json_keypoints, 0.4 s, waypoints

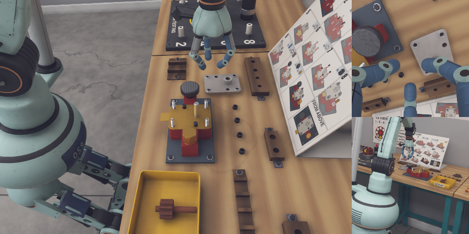R 428 142 941, 0 0 -100, 70 71 0, 34, tips 0 -24 146, 22 13 146, -22 13 146. Base. Camera 467 -460 1359, -16 67 -72, 98 17 -7
{"arm": {"points": [428.0, 141.7, 1061.2, 408.7, 122.2, 941.3, 446.9, 161.1, 941.2], "thumb": [0.0, -24.3, 146.5], "index": [22.3, 12.6, 146.5], "middle": [-22.4, 12.8, 146.5]}, "base": [0.0, 0.0, 0.000]}

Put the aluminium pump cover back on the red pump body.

{"arm": {"points": [458.5, 187.2, 1010.6, 447.3, 163.2, 890.4, 471.6, 212.4, 890.8], "thumb": [0.0, -25.1, 146.9], "index": [22.6, 13.1, 146.7], "middle": [-22.7, 13.5, 146.8]}, "base": [-0.1, 0.2, 0.000]}
